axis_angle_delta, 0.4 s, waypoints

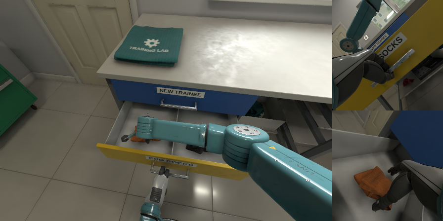R 578 96 561, 0 0 -100, 98 18 0, 96, tips 15 -12 122, 21 106 124, 4 106 125. L 392 4 541, 69 -16 -71, -69 17 -70, 0, tips 17 -39 124, 21 -50 124, 5 -45 123. Base. Head 0 52. Camera 243 0 1147, 62 0 -79, 0 -100 0

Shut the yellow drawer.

right position: -1.5 -0.2 7.4; rotation: -0.96 0.15 -0.22 0.1; thumb: 0.0 0.0 0.0; index: 0.0 0.1 0.0; middle: 0.0 0.0 0.0
left position: -0.3 -0.1 0.3; rotation: -0.26 -0.44 -0.86 0.3; thumb: 0.3 -2.1 -0.8; index: -0.2 1.9 -1.0; middle: 0.0 0.3 -0.2
base: 0.0 0.0 0.0
